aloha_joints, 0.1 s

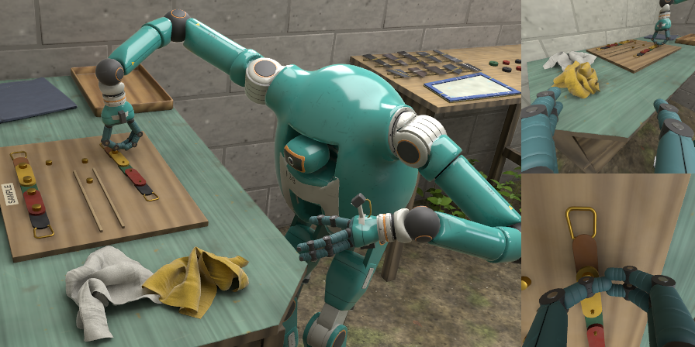R joints 87 109 -78 106 -71 82 31, 368 -475 34, -14 5 -99, -95 26 15, 0, tips 0 -4 127, 12 4 130, -12 4 130. L joints 5 62 18 134 -74 47 -130, 399 204 103, 47 -82 -33, -88 -47 -8, 126, tips 0 75 145, 12 -74 147, -12 -74 147. Torso joints 435. Base. Camera 1356 812 850, -69 -55 -48, -66 75 9
[0.089, 1.090, 0.320, 2.339, -1.291, 0.818, -2.261, 1.00, 0.000, 0.075, 0.145, 0.012, -0.074, 0.147, -0.012, -0.074, 0.147, 1.516, 1.902, -1.362, 1.851, -1.236, 1.438, 0.546, 0.00, 0.000, -0.004, 0.127, 0.012, 0.004, 0.130, -0.012, 0.004, 0.130, 0.435, 0.000, 0.000, 0.000]

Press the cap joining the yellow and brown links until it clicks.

[0.088, 1.090, 0.324, 2.341, -1.289, 0.819, -2.261, 1.00, 0.000, 0.075, 0.145, 0.012, -0.074, 0.147, -0.012, -0.074, 0.147, 1.527, 1.898, -1.346, 1.833, -1.219, 1.486, 0.540, 0.00, 0.000, -0.005, 0.129, 0.012, 0.003, 0.130, -0.012, 0.002, 0.130, 0.434, 0.000, 0.000, 0.000]
